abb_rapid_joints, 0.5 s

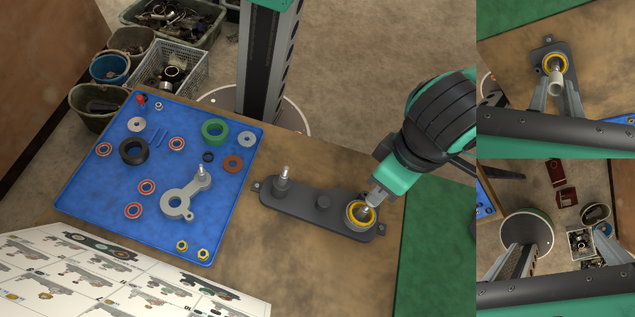R joints 117 76 -84 122 -66 113 -128, 398 -379 1161, 0 0 -100, 0 -100 0, 110. L joints 116 77 -118 114 -86 86 -75, 485 437 970, 0 0 -100, 93 -36 0, 23. Torso joints 604. Camera 822 317 1472, -48 -20 -85, -44 89 4
T_ROB_R: MoveAbsJ [117.0,76.1,-84.0,122.5,-65.6,112.8,-128.3], vmax, fine, tool0;
T_ROB_R: g_MoveTo 110.0;
T_ROB_L: MoveAbsJ [116.3,77.1,-117.5,114.3,-85.6,85.9,-75.2], vmax, fine, tool0;
T_ROB_L: g_MoveTo 22.6;
Set_torso [604.4];

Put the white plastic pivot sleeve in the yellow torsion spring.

T_ROB_L: MoveAbsJ [113.3,76.9,-118.4,113.9,-87.1,82.8,-75.3], vmax, fine, tool0;
T_ROB_L: g_MoveTo 0.2;
